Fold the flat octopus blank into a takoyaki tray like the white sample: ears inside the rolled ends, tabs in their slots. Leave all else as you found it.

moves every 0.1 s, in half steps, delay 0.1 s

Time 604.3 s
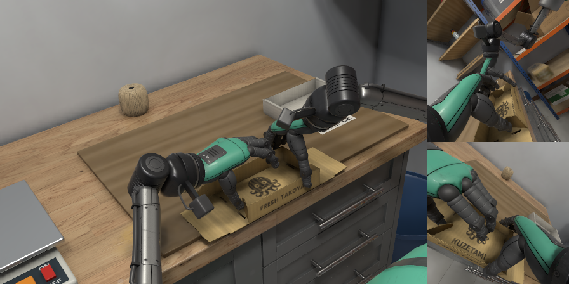C532 R524635437493600497444499583096t515487622i521611622m504607624r487607621l472603603e622616423 L511630420548581534434559453080t514507624i521413625m504411625r487410622l473411609e478624314

Rt501506501i500496501m500499500r500497501 L507506491i500504500m500505500r500504500l500504500
Rt501503501m500501500 L488502499i501505500m500505500r500505500l500504500
Rt500502500i500497501r500498501 L467500505i501505500m500505500r500505500l500503500
Rt500501500r500499500 L453482511i500504500m500505500r500505500l500503500
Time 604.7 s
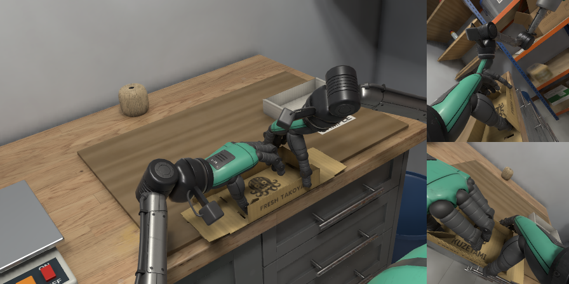C532 R524635437493600497444499583096t515487622i521611622m504608624r487606622l472603603e622616423 L511631418548581534434559453073t514506624i521419625m504418625r487416622l473417609e478625313

Rt500506502i500496501r500498501 L446454518t500495501i500501500m500501500r500505500
Rt500511503i499494502m500498500r500497501 L431448529t500488502i500504500m500501500
Rt500515503i499494502m500497500r500496501 L411466539t500495500i500501500m500502500l500501500
Rt500515504i499493503m500497501l500499500 L408488549t500494499
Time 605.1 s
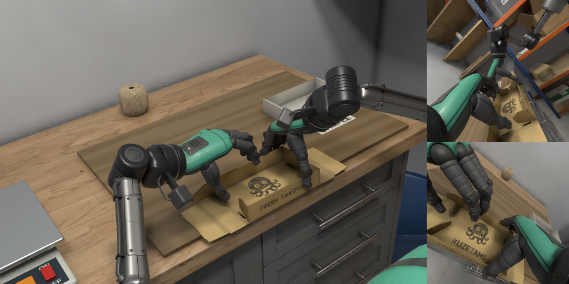C532 R524635437493600497444498583096t515487622i521610622m504607624r487606622l472603603e622616423 L497623423548581534434559453062t515499626i521423625m504421625r487421622l472419609e477617322

Rt500513503i500494502 L418502556500498500500t500495499
Rt501509503i500495502m500498501r500497501 L447528545t500492499
Rt501506502m500499501r500497501 L482560522t500489500
Rt500504501i500497501r500498501 L505564494t500496500i500503500m500501500e501520488
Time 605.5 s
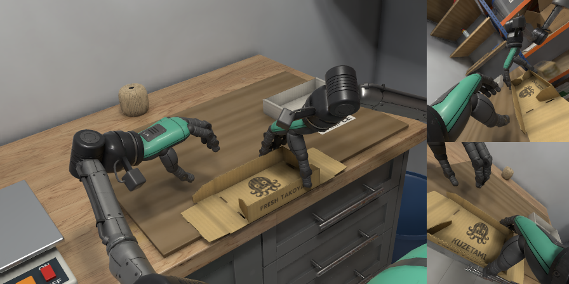C532 R524635437494600497444499583096t515486622i521610623m504607624r487606622l472602603e621616423 L483626432549580534435559453054t515491624i521422625m504423625r487421622l472420609e482611335

Rt500504501r500499500 L513540471t501491499i500506499m500503499e486534456
L520516460t500499500i500499500m499500500e482538442
Rm500500499 L528510459t500498500e486538442
Rt500503501 L537506470m500498500e491530453
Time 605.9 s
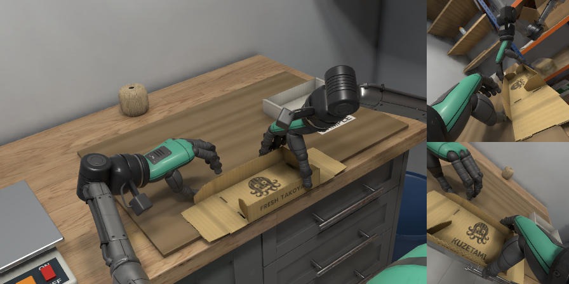C532 R524635437494600496444500583096t515486622i521609623m504607625r487607621l472602603e621616423 L487634426548581534434559453045t515484624i521424625m504424625r487422622l472420609e479618325

Rt500502501 L544502481i500499500m500499500e496522465
Ri500498501 L549494497e500514484
Rt500504501r500498501 L549484513
Rt501509503i500497502m500498501r500497501 L539482530
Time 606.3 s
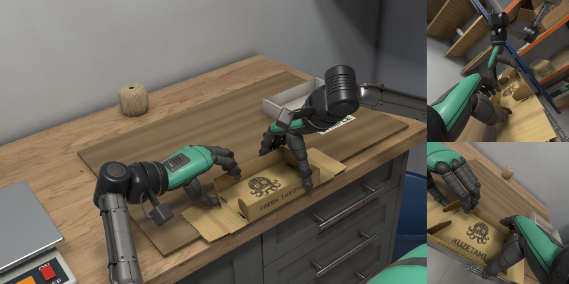C532 R524635437494600496444500583096t515484622i521610622m504608624r487607621l472602603e621616423 L496634424548581534434559453048t515485624i521422625m504422625r487422622l472420609e479621321

Rt501512503i500494502m500497501 L526486539
L514496542
Rt500507502i500495502m500499500 L504504537t500498500
Rt500507502m500499500 L499504526
